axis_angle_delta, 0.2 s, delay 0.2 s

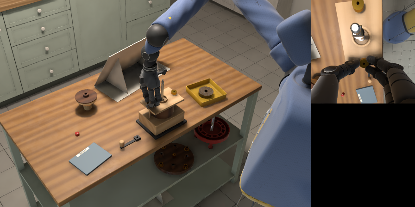R 676 -54 1020, 1 1 -100, -85 52 0, 16, tips 0 -20 176, 15 18 178, -15 17 177. Camera 24 1093 2122, 36 -67 -64, -87 -49 1

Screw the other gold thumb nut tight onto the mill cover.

position: -0.2 -0.1 -0.1; rotation: 0.00 0.00 -1.00 44.3; gripper: 0.2; thumb: 0.0 0.3 -0.1; index: 0.0 -0.1 -0.1; middle: 0.0 -0.1 -0.1
